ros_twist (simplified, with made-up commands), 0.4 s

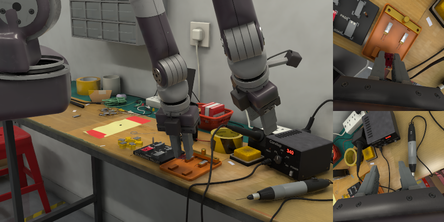R 518 -260 176, 50 26 -82, -1 -95 -31, 44. L 422 -89 57, 23 10 -97, 64 -77 7, 19. Base. Camera -43 -890 451, 44 85 -30, 89 -46 0

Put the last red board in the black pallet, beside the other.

right_twist: {linear: {x: 0.000, y: 0.000, z: 0.000}, angular: {x: 0.00, y: 0.00, z: 0.00}}
right_gripper: {position: 0.044}
left_twist: {linear: {x: -0.014, y: 0.073, z: -0.008}, angular: {x: -0.36, y: 0.19, z: 1.54}}
left_gripper: {position: 0.017}
cmd_vel: {linear: {x: 0.000, y: 0.000}, angular: {z: 0.000}}
